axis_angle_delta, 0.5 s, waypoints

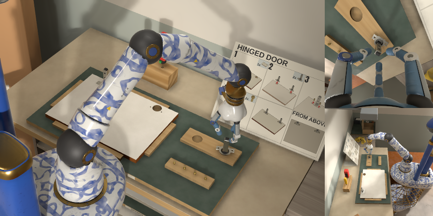R 545 -198 128, 0 0 -100, 49 -87 0, 40, tips 0 -28 147, 24 14 146, -24 14 147. Base. Camera -597 -817 1411, 57 46 -68, 65 -76 4

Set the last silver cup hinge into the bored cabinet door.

position: -0.2 -0.1 -3.7; rotation: 0.02 0.04 -1.00 0.7; gripper: 4.0; index: 0.0 0.0 0.0; middle: 0.0 0.0 0.0
